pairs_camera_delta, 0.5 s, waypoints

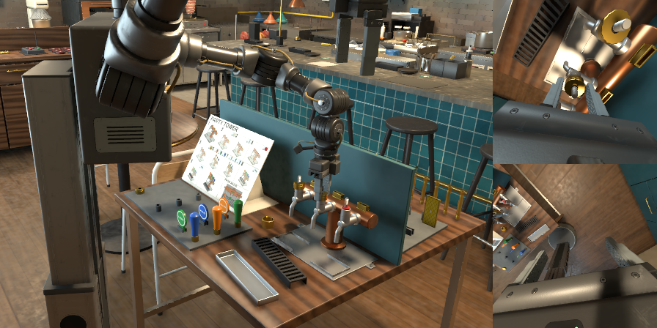R 177 -169 800, -2 93 36, 15 36 -92, 110. L 229 91 1477, -2 93 36, 59 -28 76, 42. Base. Camera 817, 2 -93 -36

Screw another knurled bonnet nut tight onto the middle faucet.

L: position x=+0 y=+0 z=+0 rotation rx=+0.9 ry=-37.0 rz=-14.3 grip=-17 | base forward=+0 left=+0 turn_left=+0.0
